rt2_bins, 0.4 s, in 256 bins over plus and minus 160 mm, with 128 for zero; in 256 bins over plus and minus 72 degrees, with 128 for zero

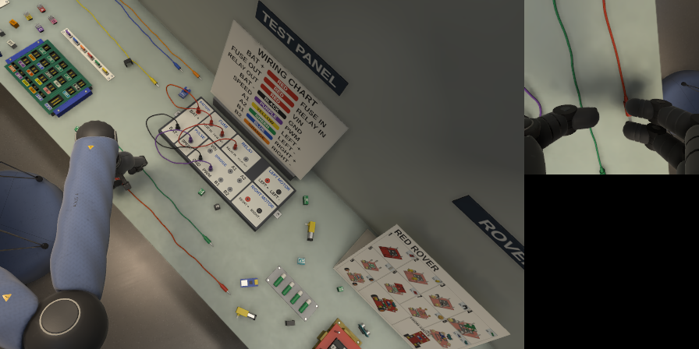R 593 -309 63, 5 5 -100, -100 3 -5, 28, tips 0 -26 159, 15 25 160, -15 25 160. Base. Camera 619 -747 1277, 28 17 -94, 83 -53 15

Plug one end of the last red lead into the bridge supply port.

0 111 133 112 124 132 153 208 128 128 128 128 128 128 128 128 128 128 128 128
